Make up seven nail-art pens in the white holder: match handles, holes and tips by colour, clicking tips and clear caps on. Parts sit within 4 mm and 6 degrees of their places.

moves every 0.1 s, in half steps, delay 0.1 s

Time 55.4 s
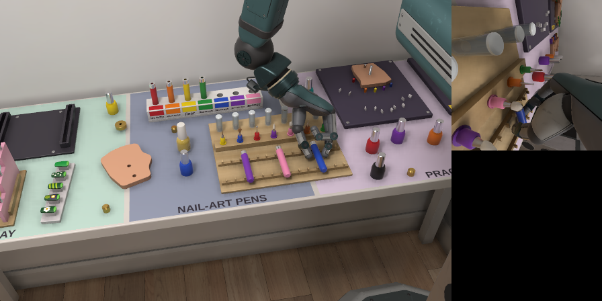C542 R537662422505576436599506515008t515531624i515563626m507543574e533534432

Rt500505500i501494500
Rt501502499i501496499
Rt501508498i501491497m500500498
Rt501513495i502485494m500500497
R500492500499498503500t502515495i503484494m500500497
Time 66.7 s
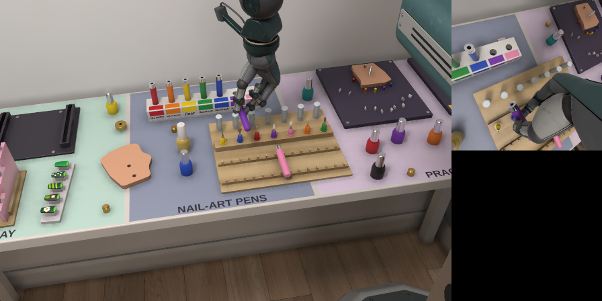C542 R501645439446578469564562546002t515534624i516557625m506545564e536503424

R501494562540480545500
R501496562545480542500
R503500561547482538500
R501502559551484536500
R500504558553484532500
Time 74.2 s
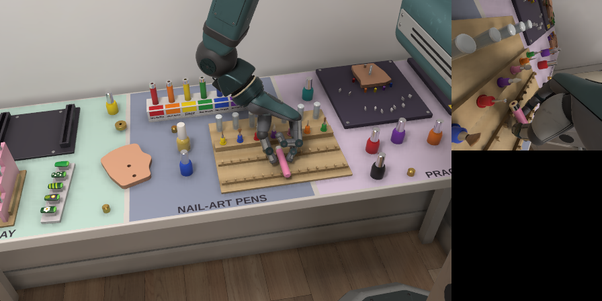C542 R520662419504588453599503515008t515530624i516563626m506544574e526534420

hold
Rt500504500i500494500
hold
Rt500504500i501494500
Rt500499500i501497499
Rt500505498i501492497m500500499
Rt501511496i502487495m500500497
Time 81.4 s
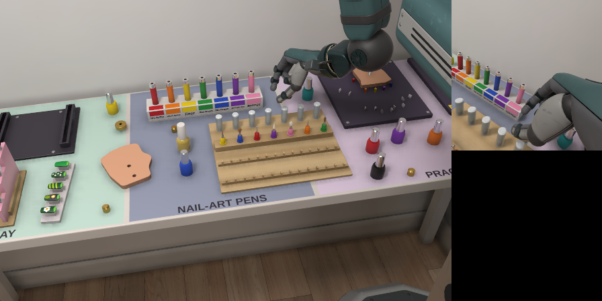C542 R521648454455589499466484593010t515529624i515565625m506544573e543522443

R512498446513456458500
R511500449512454461500
R509504453510454462500
R506508462508460468500
R503514476506470477500
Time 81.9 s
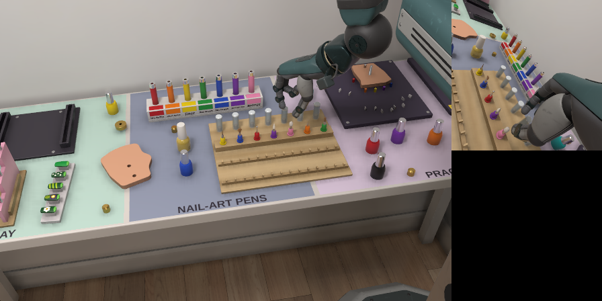C542 R525649441492600498428495569010t515529624i515565625m506544574e540512436

R501512487503482486500
R499506496
hold
hold
R500500500
R500506500
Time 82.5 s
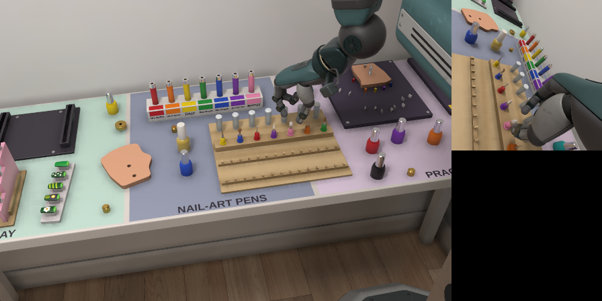C542 R526651438500600500420500560010t515529624i515565625m506544574e539511434

R501514497
R501524497
R500534500
R500536500
R500528500
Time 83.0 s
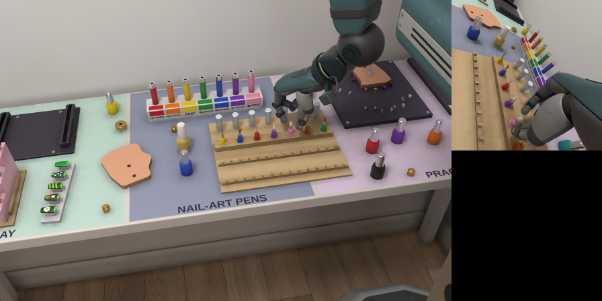C542 R526655438500600500420500560010t515529624i515565625m506544574e537516434

R502518499
hold
hold
hold
Rt500504500i500497500
hold
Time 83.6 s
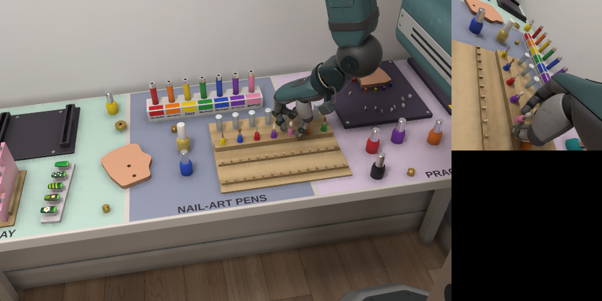C542 R526660438500600500420500560010t515529624i515565625m506544574e537521435

Ri500497500
Rt500503500i500496500
Rt499503500
Ri500496500
Rt500503500i501496500
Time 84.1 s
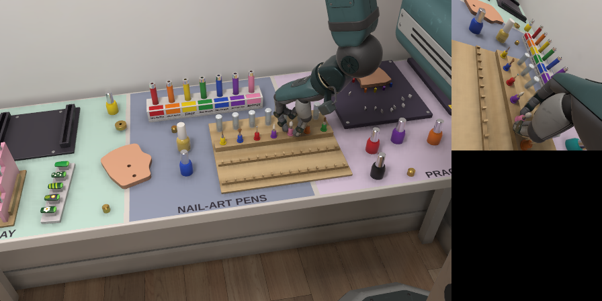C542 R526660438500600500420500560002t515535624i516560625m506544574e537521435

Rt500503500i500496500
Rt501500500i500499500
Rt501504498i501496498m500500499
Rt501509497i502492497m500500497
Rt501511496i502490496
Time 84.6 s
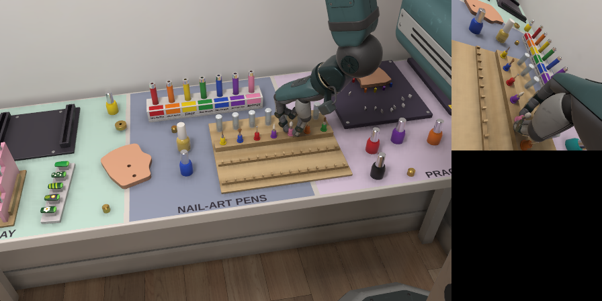C542 R526660438500600500420500560000t515536624i516557625m506544573e537521435

R498490501m500500497
R496470505t501509497m500500497
R486452526500502500500m500500497
R469438557500508500500m500500497
R457432582500510500500
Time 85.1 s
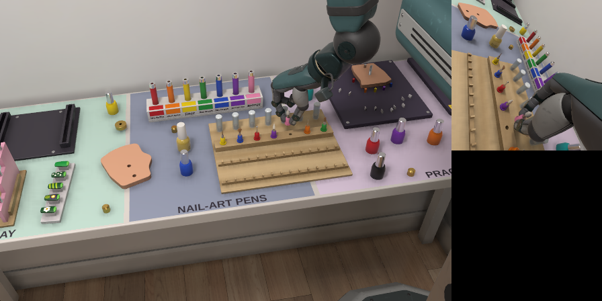C542 R524652442500600500421500561000t515537623i517557625m506544569e538514435

R452434593500510500500m500500497
R450438597500510500500
R448442598500510500500m500500497
R456458585
R469482565502504499500
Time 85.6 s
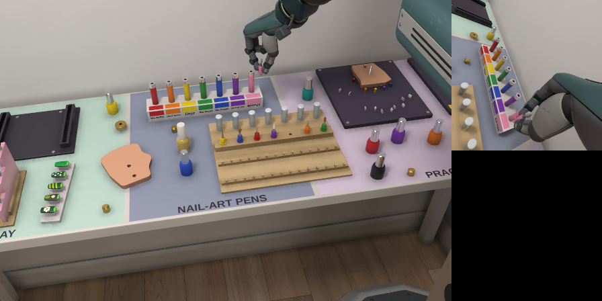C542 R510636466500600500427500568000t515537623i517557625m506544565e547498436

R482498538501504502500m500501498
R492500517501502502500
hold
hold
hold
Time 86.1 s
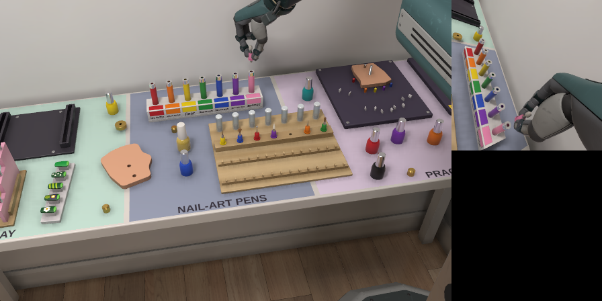C542 R507635473500600500428500570000t515537623i517557625m506545562e549498438

R500512500
R499524498
R499528498
R499524498
R501518497
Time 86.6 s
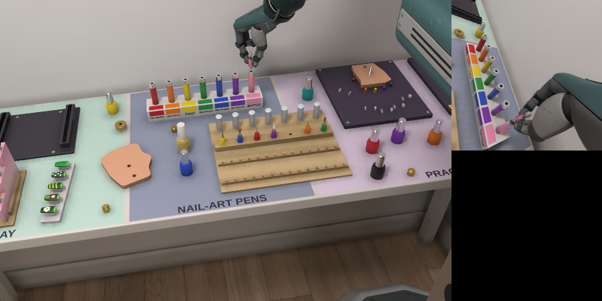C542 R506640473500600500428500570000t515537623i517557625m506545562e547502439

R502516499
hold
hold
hold
R502508499t503515495i502486495m500500501
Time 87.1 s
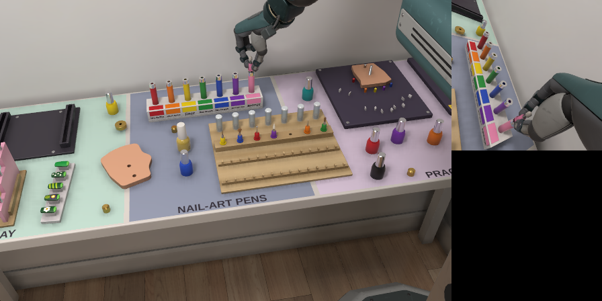C542 R506642473500600500428500570000t515537623i517557625m506545562e547504439

R502512499t503518493i502483493
R502516499
R502518499
R503520498i503482493m500500499
R505520497
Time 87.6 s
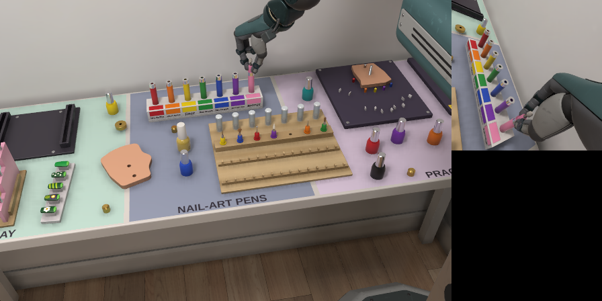C542 R506643473499600500428499570000t515538623i516557625m506545563e546506440

R505520497
R503520498
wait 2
R503512498t502513496i503487495
R502506499t501504499i501495499
R500502500t500499500i500501500
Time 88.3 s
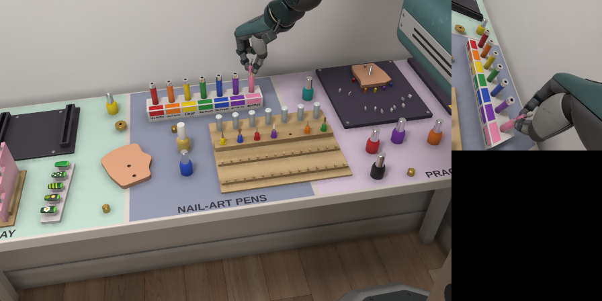C542 R507643473499600501428499570000t515538623i516556625m506545562e546506440

R500500500t500497500i499503500
R500500500t500496500i499504500
R500494500
R502472499i499503500m500500501
R503452493t500498500i499503500m500499505
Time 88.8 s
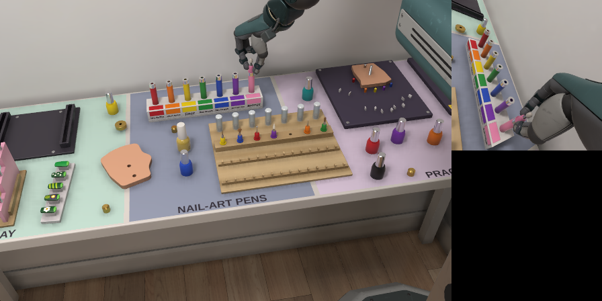C542 R506643473500600500428500570005t515533623i516560625m506545562e546505440

R512450461500496500500t500497500m500497506
R522464425499490498500t500497501i500502501m500500505
R528498402500486500500i500501500m500500503
R531534392500484500500m500500502
R529560393500484500500m500500502
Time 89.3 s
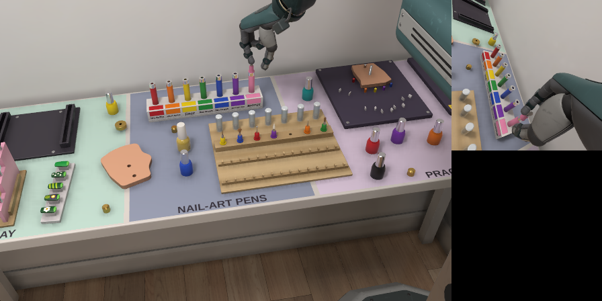C542 R511634460500600500424500565010t515530624i515564626m506544568e547495433

R525568401497484499500m500500502
R520562426497488499500m500500502
R514550452500492500500m500500502
R506528477m500500502
Rm500500502
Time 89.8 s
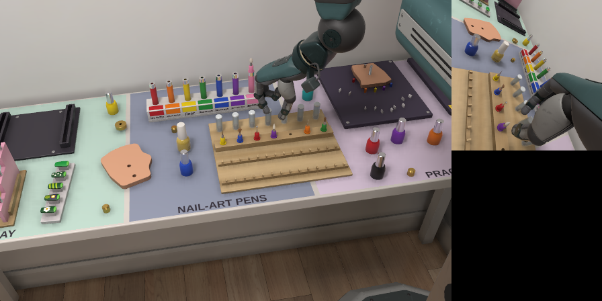C542 R517649438500600500417500555010t515529624i515565625m507543571e537509430

Rm500500502
R499500498m500501502
hold
hold
R500510500500500500500
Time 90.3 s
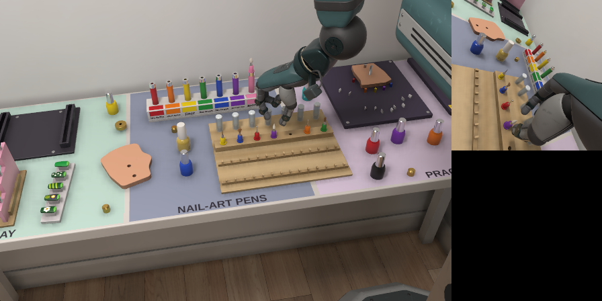C542 R517651437500600500417500555010t515529624i515564625m507544574e536510429

R500520500
R499530498
R499536498
R500532500
R500524500
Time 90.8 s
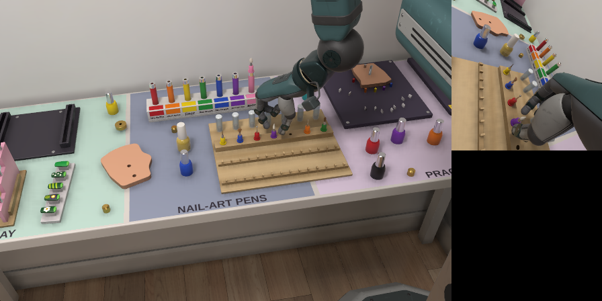C542 R517658437500600500416500555010t515529624i515564625m507544574e534516430

R500512500
hold
hold
Rt500505500i500496500
hold
Rt500505500i500496500
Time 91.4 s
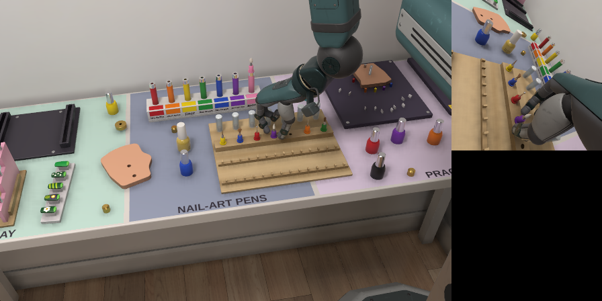C542 R517660437500600500416500555007t515531624i515563625m507544574e534520430

Rt500505500i500496500
Rt500504500i500496500
Rt500505500i500496500
Rt500501500i500499500
Rt501505498i501496498m500500499
